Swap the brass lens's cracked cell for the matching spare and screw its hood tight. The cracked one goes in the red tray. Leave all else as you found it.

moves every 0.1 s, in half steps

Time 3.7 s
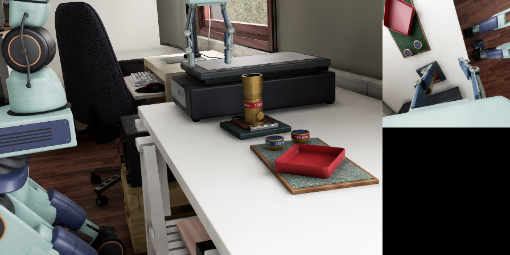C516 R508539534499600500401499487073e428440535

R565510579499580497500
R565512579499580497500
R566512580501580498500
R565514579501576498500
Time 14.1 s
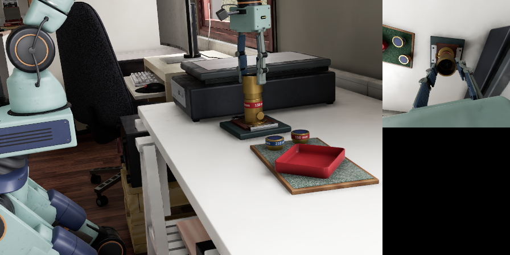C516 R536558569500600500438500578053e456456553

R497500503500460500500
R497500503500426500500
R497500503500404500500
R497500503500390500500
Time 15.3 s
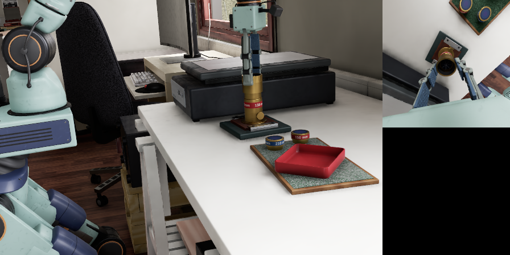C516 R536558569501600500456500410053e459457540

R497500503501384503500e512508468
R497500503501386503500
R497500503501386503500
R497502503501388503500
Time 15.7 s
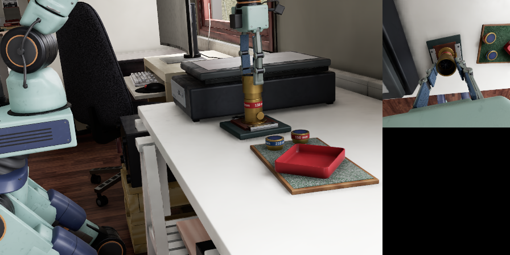C516 R536558569501600500537500407053e461458534

R497502503501384503500
R497502503501386503500
R497502503501386503500
R497502503501386503500e516516469
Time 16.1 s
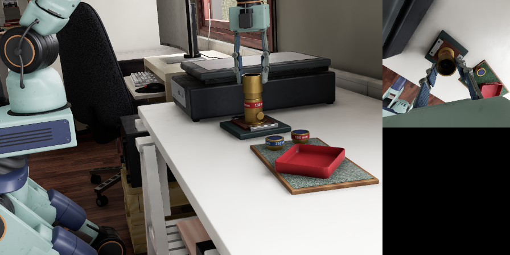C516 R536558569501600500597499475053e463459529

R497500503501386503500
R497500503501388503500
R497498503501386503500
R497498503501384503500
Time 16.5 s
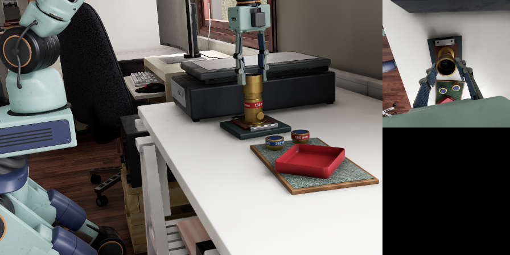C516 R536558569501600500584499554053e465462523

R497496503500384504500e518524468
R497496503499388504500
R497494503499398504500
R497494503499410504500
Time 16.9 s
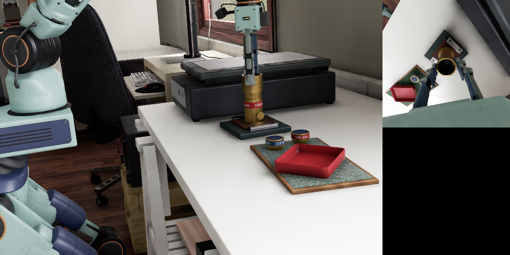C516 R536558569501600501519499598053e468466517

R497494503499444502500
hold
hold
hold
R500500500500500500500
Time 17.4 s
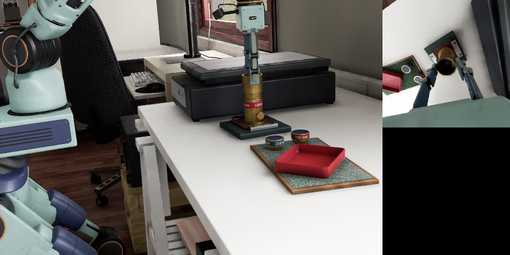C516 R536558569501600501495499600053e468468516

hold
hold
hold
R497496501500500500510
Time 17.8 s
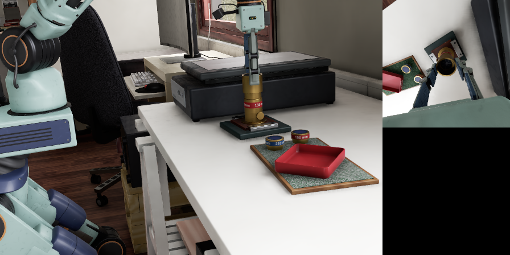C516 R536558569501600501496499600053e469468516

R497494503497506501500
R499496504497536501500
R502500501500570500500
R501500498500594500500
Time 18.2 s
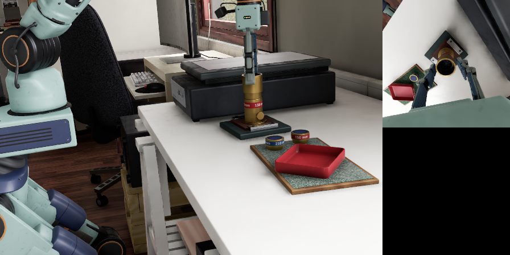C516 R536557570500600500523500597063e468466518

R498500499500604500500
R499500502498610499500
R500500500498610499500
R500500500500608500500e490488520
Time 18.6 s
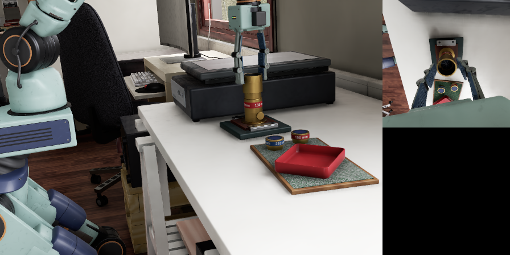C516 R536557570500600500591500542063e465462525

R501500498500610500500
R501500498498610499500
R499500502498610499500
R500500500500608500500
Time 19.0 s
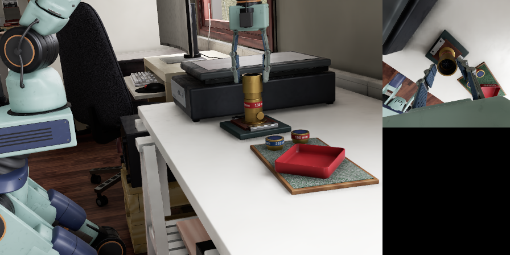C516 R536557570500600500592500462063e463459530

R501500498500610500500
R500500500498612499500
R499500502498608499500
R500500500498610499500e493496519
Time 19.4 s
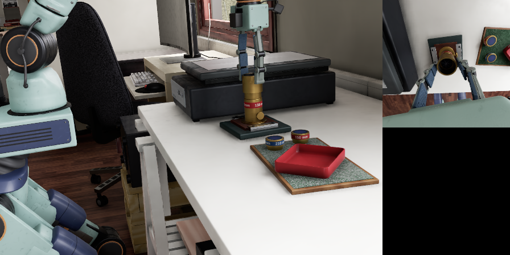C516 R536557570500600500534500406063e460457536

R501502498500610500500
R500502500500610500500
R500500500500610500500
R500498500498612499500
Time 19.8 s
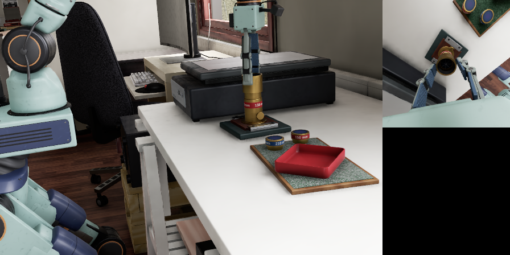C516 R536557570500600500453500412063e459457540

R500500500498610499500
R499500502500608500500
R500500500500612500500
R501500498498608499500
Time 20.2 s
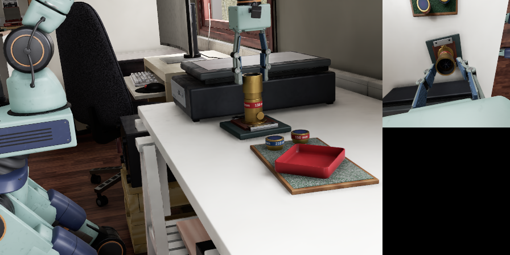C516 R536557570500600500407500464063e457456546

R500502500498610499500
R500502500498610499500e496500518
R500500500500610500500
R500500500500600500500
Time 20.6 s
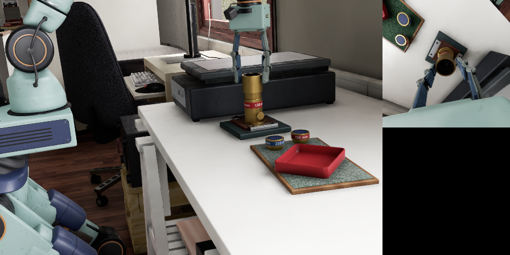C516 R536557570500600500415500553063e456456550

R500500500498586499482
R500500500498552499500
R500500500500522500500
hold
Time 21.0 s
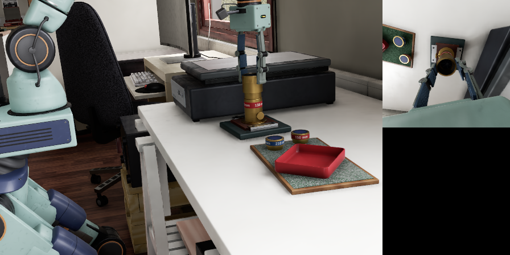C516 R536557569501600500437501578054e455456553

R497502501500492500500
R497502501502460501500
R497502501501426503500
R497502501501404503500
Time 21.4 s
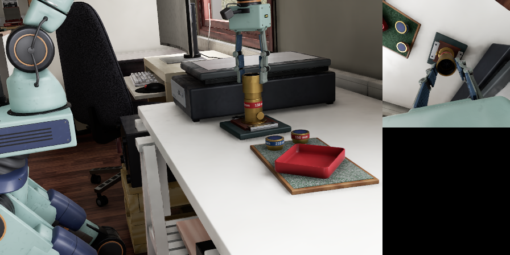C516 R536557569501600500414501550053e456456552

R497502503501392503500
R497502503501388503500
R497502503501388503500
R497502501501388503500
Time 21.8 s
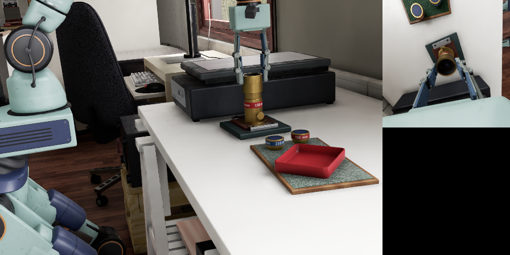C516 R536557569501600500404501470053e457456547

R497502501501388503500e511504470
R497502503501388503500
R497504503501386503500
R497504503500388504500
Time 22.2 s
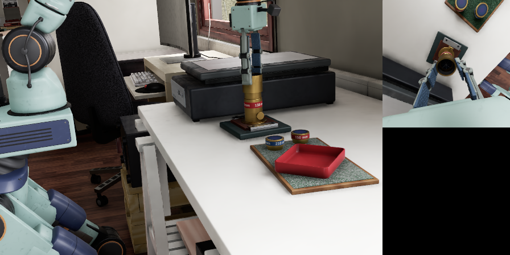C516 R536557569501600500458501409053e458456541

R497504503500390504500
R497504503499390502500
R497504503499388502500
R497504503499388502500e515510471
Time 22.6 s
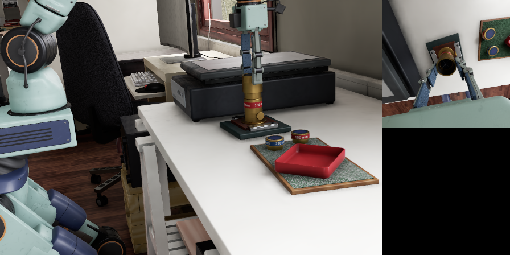C516 R536557569501600501538500407053e460457537

R497504503499388502500
R497504503499386502500
R497504503499388502500
R497504503499388502500
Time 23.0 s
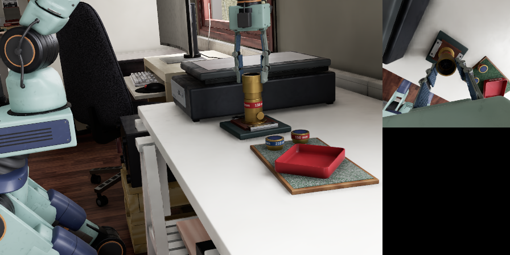C516 R536557569501600500594500465053e462459531

R497504503499388502500
R497504503499386502500
R497502503501388503500e514518467
R497502503501386503500
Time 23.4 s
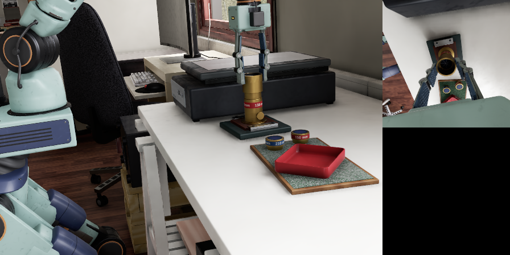C516 R536557569501600500589499546053e464461525

R497500503501386503500
R497500503501386503500
R497498503501390503500
R497498503500398504500
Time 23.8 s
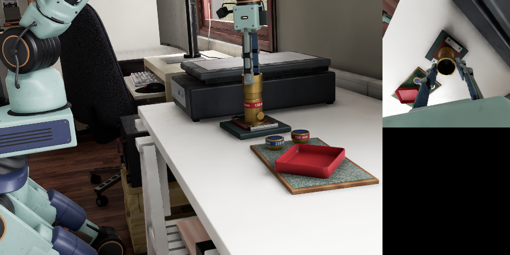C516 R536557569501600500526500597053e467465519

R497496503500412504500
R497496503499448502500
R497496503499480502500
hold
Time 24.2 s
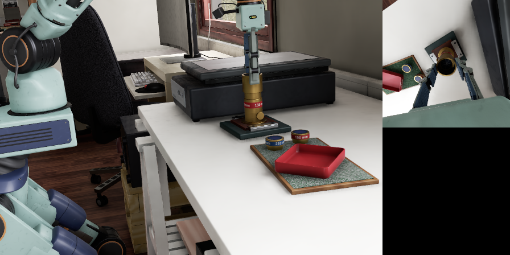C516 R536557569500600500494500600053e468467517

hold
R497494503
R497492503
hold
hold
R498498499500500500500
hold
hold
hold
R500500500
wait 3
R497496501500502500510
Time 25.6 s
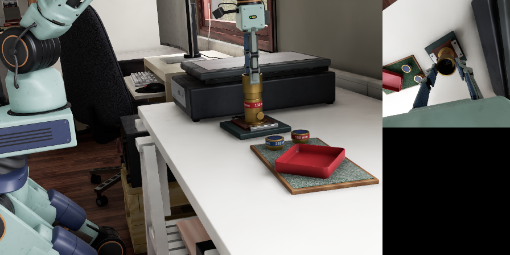C516 R536557569500600500494500600053e468467517

R497494503499508502500
R499494502499538502500
R502498501498572499500
R500500500498596499500
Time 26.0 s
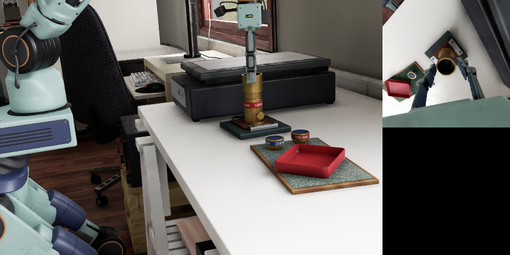C516 R536556570500600500523500597063e467465519

R498500499500606500500
R501502498500610500500
R500500500498610499500
R499500502498610499500
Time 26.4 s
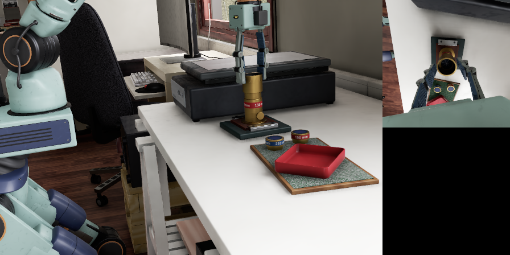C516 R536557569500600500580500560063e465462525

R500500500498612499500e490488522
R501500498498608499500
R500502500500608500500
R499500502500610500500
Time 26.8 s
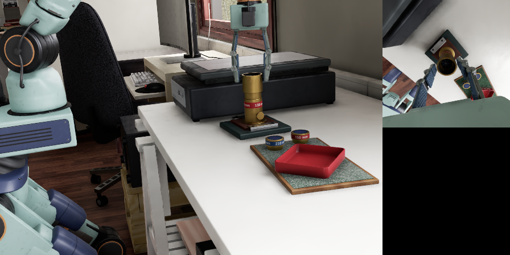C516 R536557570500600500596500472063e462459530

R500500500498612499500
R500502500498610499500
R500502500498608499500
R501500498500610500500
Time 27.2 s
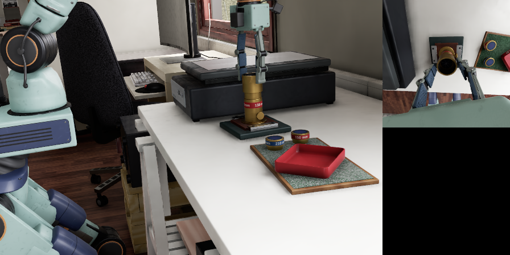C516 R536557570500600500544500410063e460457536

R500500500500610500500e494496517
R500500500498612499500
R500500500498610499500
R500500500498610499500
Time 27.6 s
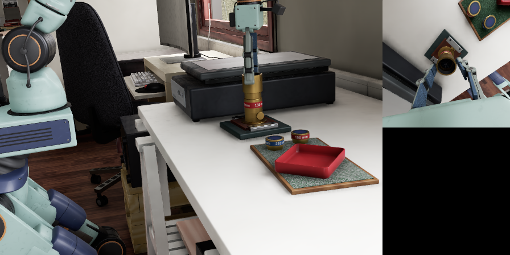C516 R536557570500600500464500407063e459456541

R500502500500612500500
R499502502500610500500
R500500500498608499500
R500500500498608499500
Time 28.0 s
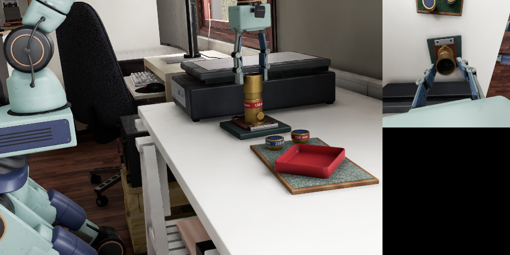C516 R536557570500600500407500464063e457456547

R500502500498610499500
R500502500500610500500e494500515
R500502500500608500500
R501500498498600499500
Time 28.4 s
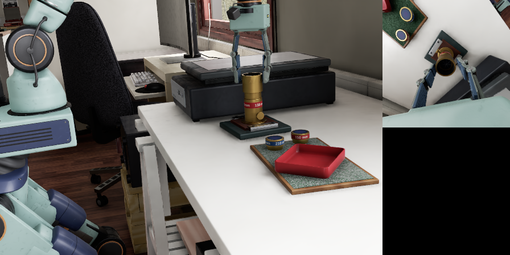C516 R536557569500600500410500545063e456456551

R499500502498586499482
R500500500500554500500
R500502500500520500500
hold
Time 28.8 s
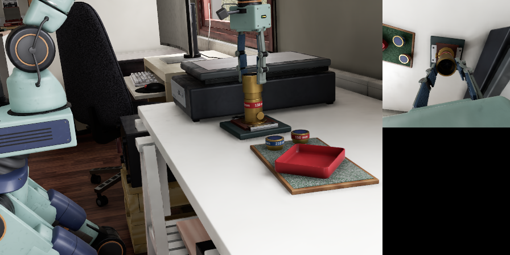C516 R536557569500600500437500577053e455456554

R497502501500492500500
R497502501500464500500
R497502501500434500492
R497502501500412500500
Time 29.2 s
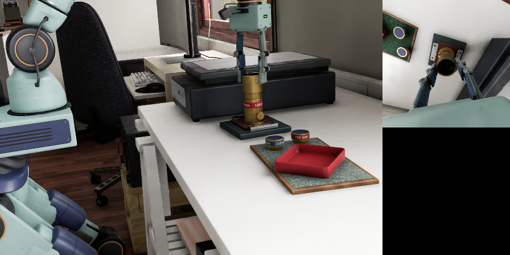C516 R536557569500600500420500561053e456456552

R497502501500400500500
R497502501502396501500
R497502501502394501500
R497502501502396501500
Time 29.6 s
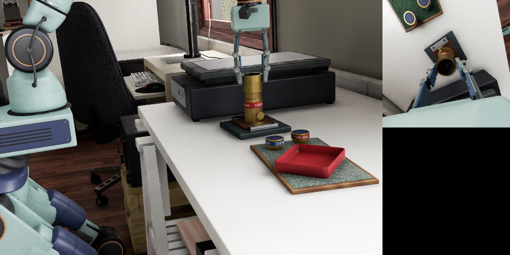C516 R536557569500600500401500490053e457456548

R497502501502398501500e509502471
R497500501501398503500
R497500501501398503500
R497498501501398503500
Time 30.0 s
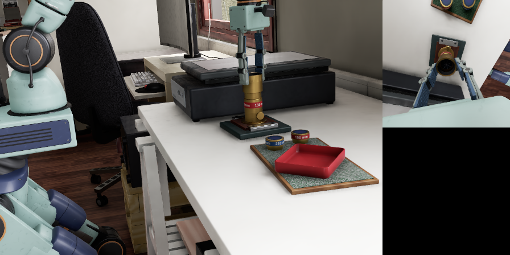C516 R536557569501600500435500424053e458456543

R497498501501400503500
R497496501501408503500
R497496501501420503500
R497498501500452500500
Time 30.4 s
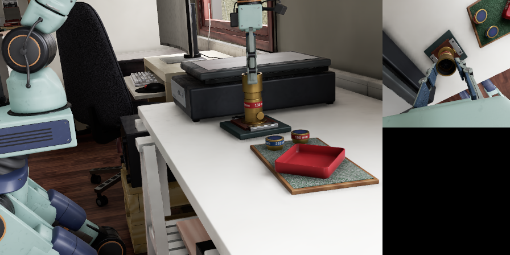C516 R536557569500600500498500400053e459457539

R497498501500484500500
hold
hold
R497486501
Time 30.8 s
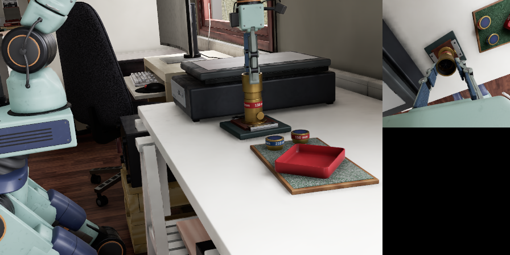C516 R536557569501600500505500400053e459457539

R497472501
R494460498
R489462490
R472474473
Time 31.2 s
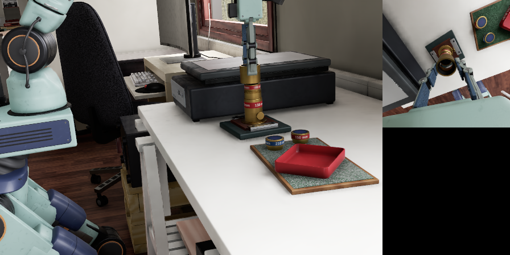C516 R535550569500600500505500400053e456454538

R452492457
R435514444
R429530438
R430548436e457476473
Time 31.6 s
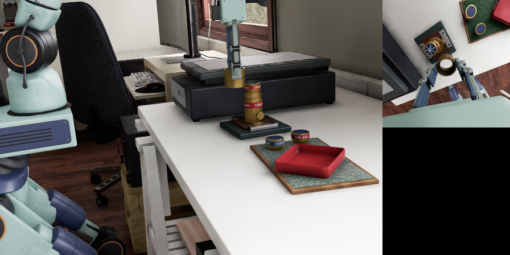C516 R522552558501600500505500400053e445447534

R434560442
R442572449
R453580459499500502500
R465588468
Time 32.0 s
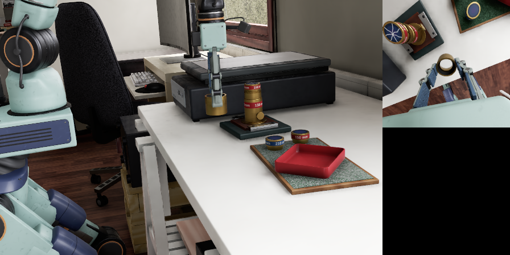C516 R509568546500600500505500400053e441445530

R479584482
R486570491
R495550496
R500532500
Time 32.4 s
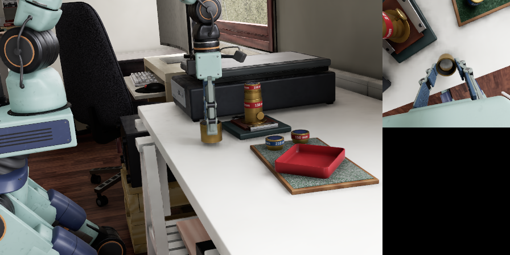C516 R506583544500600500505500400053e448449529

R500520500
R500508500
R500506500
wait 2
R500500500
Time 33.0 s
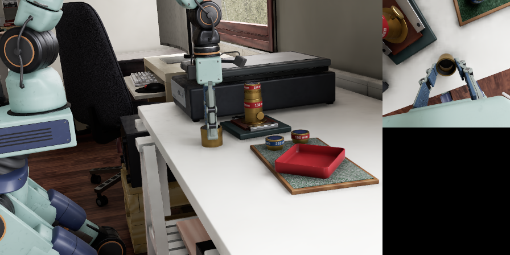C516 R507585544500600500505500400053e450450529

hold
hold
hold
R500500500500500500513
hold
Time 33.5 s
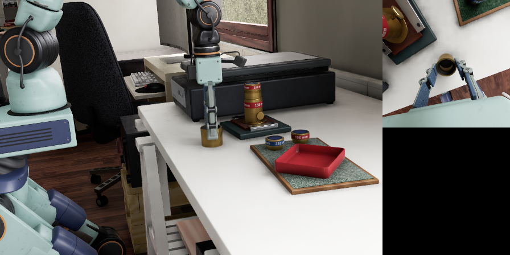C516 R507585544500600500505500400053e450450529

hold
hold
R500496500
R500486500
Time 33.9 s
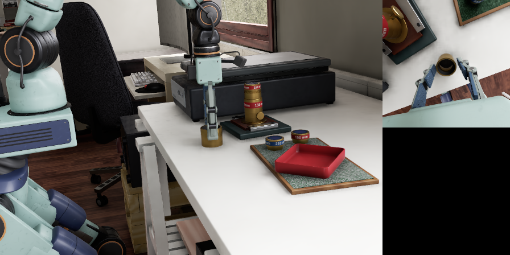C516 R506585544500600500505500400066e449450529

R500466500
R502442501
R512422509
R525412524
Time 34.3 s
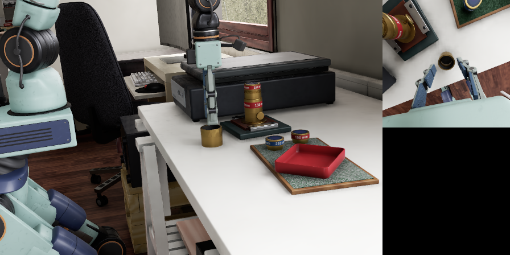C516 R508573544501600500505500400066e442446529

R541416539
R556426551
R566442558
R574458566
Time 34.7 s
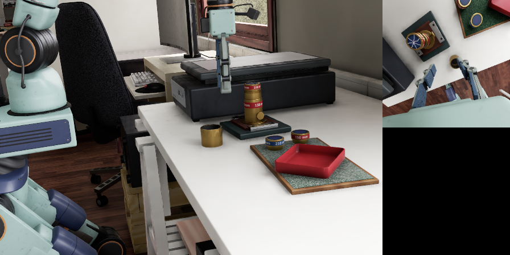C516 R518557554500600500505500400066e443446533

R575472568
R570488564
R559502554
R539516534
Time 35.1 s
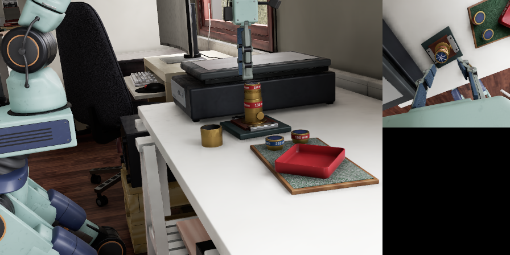C516 R533553568499600500505500400066e456454538

R521518518
R507510505
R502502501
hold
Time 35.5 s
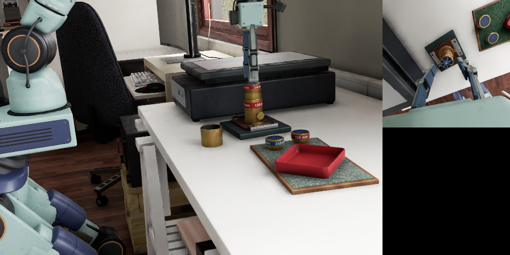C516 R536556570500600500505500400066e459456539

hold
hold
R502512501
R503524499
R503530499
